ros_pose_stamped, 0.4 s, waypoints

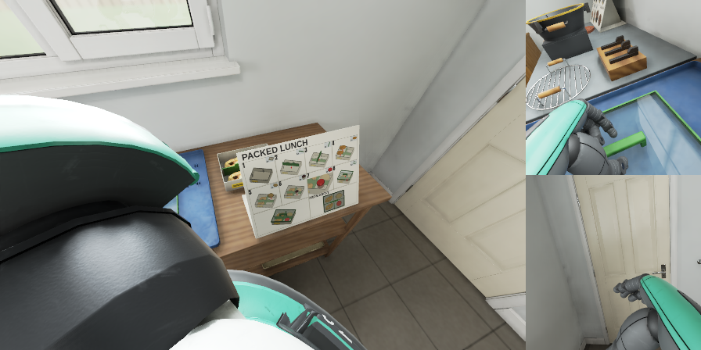R 472 -161 1376, 67 44 -60, 69 -65 30, 96, tips 15 -12 123, 21 106 124, 4 106 125, -13 107 122, -28 104 102. L 60 609 907, 19 33 -92, 86 -51 0, 17, tips 15 -24 124, 15 -69 125, 6 -44 74, -10 -40 66, -22 -39 60. Base. Head 40 48. Camera 66 51 1455, 50 43 -75, 64 -77 -1
right_pose: {position: {x: 0.4720, y: -0.1611, z: 1.3758}, orientation: {x: -0.793, y: -0.413, z: -0.445, w: 0.044}}
right_gripper: {position: 0.0960}
right_thumb: {thumb_x: 0.0149, thumb_y: -0.0120, thumb_z: 0.1231}
right_index: {index_x: 0.0211, index_y: 0.1056, index_z: 0.1242}
right_middle: {middle_x: 0.0039, middle_y: 0.1063, middle_z: 0.1253}
right_ring: {ring_x: -0.0125, ring_y: 0.1067, ring_z: 0.1216}
right_little: {little_x: -0.0281, little_y: 0.1044, little_z: 0.1022}
left_pose: {position: {x: 0.0601, y: 0.6093, z: 0.9065}, orientation: {x: -0.852, y: -0.486, z: -0.169, w: 0.096}}
left_gripper: {position: 0.0170}
left_thumb: {thumb_x: 0.0150, thumb_y: -0.0242, thumb_z: 0.1244}
left_index: {index_x: 0.0154, index_y: -0.0687, index_z: 0.1250}
left_middle: {middle_x: 0.0064, middle_y: -0.0435, middle_z: 0.0744}
left_ring: {ring_x: -0.0100, ring_y: -0.0400, ring_z: 0.0660}
left_little: {little_x: -0.0217, little_y: -0.0393, little_z: 0.0599}
base: {forward: 0.0000, left: 0.0000, turn_left: 0.000}
head: {pan: 0.699, tilt: 0.838}

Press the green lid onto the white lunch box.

right_pose: {position: {x: 0.4718, y: -0.1615, z: 1.3760}, orientation: {x: -0.793, y: -0.413, z: -0.445, w: 0.044}}
left_pose: {position: {x: 0.0597, y: 0.6088, z: 0.9067}, orientation: {x: -0.852, y: -0.486, z: -0.168, w: 0.096}}
left_gripper: {position: 0.0128}
left_thumb: {thumb_x: 0.0150, thumb_y: -0.0301, thumb_z: 0.1245}
left_index: {index_x: 0.0154, index_y: -0.0659, index_z: 0.1250}
left_middle: {middle_x: 0.0064, middle_y: -0.0435, middle_z: 0.0742}
left_ring: {ring_x: -0.0107, ring_y: -0.0400, ring_z: 0.0660}
left_little: {little_x: -0.0214, little_y: -0.0393, little_z: 0.0602}
